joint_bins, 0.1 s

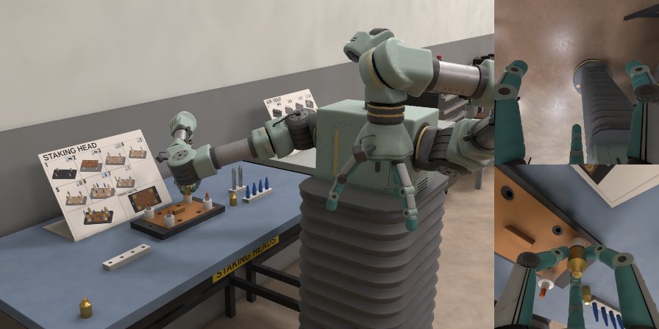R joints 63 44 94 97 57 136 160, 77 -690 78, 0 0 -100, -99 -17 0, 25, tips 0 -20 146, 18 11 146, -19 9 146. L joints 128 38 -105 89 -105 125 -54, 486 229 366, 0 0 -100, 51 -86 0, 142, tips 0 82 147, 71 -41 147, -71 -41 147. Torso joints 392. Base. Camera 1261 570 698, -74 -61 -30, -63 78 -2

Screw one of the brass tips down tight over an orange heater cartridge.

136 128 129 129 131 116 89 63 128 125 128 131 129 128 125 130 128 128 128 128 128 128 128 128 255 128 128 128 128 128 128 128 128 128 128 128 128 128
